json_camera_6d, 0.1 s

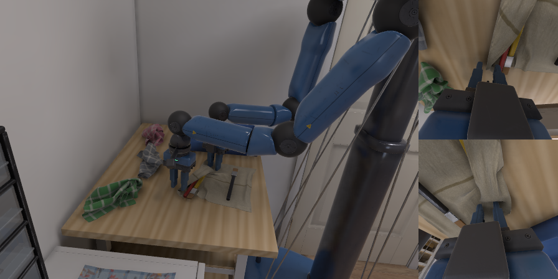R 20 102 1087, -7 90 44, -84 -29 45, 24. L -101 150 927, -6 90 44, 93 21 -31, 27. Base. Camera 583, 6 -90 -44
{"right": {"position": [0.020, 0.102, 1.087], "rotation": [-0.533, 0.338, -0.776, -0.844, -0.285, 0.455], "gripper": 0.024}, "left": {"position": [-0.101, 0.150, 0.927], "rotation": [0.375, -0.386, 0.843, 0.925, 0.214, -0.313], "gripper": 0.027}, "base": [0.000, 0.000, 0.000]}

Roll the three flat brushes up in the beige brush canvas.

{"right": {"position": [0.020, 0.103, 1.087], "rotation": [-0.532, 0.337, -0.776, -0.844, -0.285, 0.455], "gripper": 0.024}, "left": {"position": [-0.101, 0.153, 0.928], "rotation": [0.374, -0.386, 0.843, 0.925, 0.213, -0.313], "gripper": 0.027}, "base": [0.000, 0.000, 0.000]}
